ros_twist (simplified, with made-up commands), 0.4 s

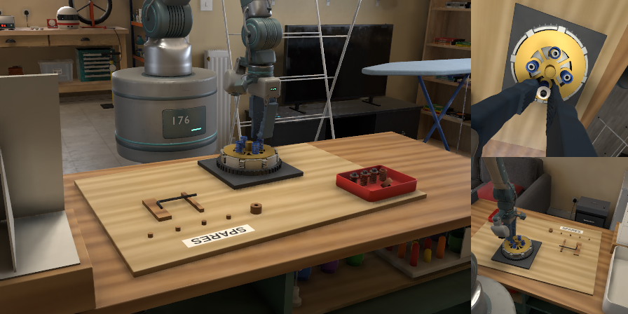R 480 65 106, 0 0 -100, -100 0 0, 20. Base. Camera 1463 -563 431, -82 47 -32, 49 87 1

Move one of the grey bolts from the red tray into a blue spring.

twist: {linear: {x: -0.002, y: 0.000, z: -0.006}, angular: {x: 0.00, y: 0.00, z: 0.00}}
gripper: {position: 0.017}
cmd_vel: {linear: {x: 0.000, y: 0.000}, angular: {z: 0.000}}
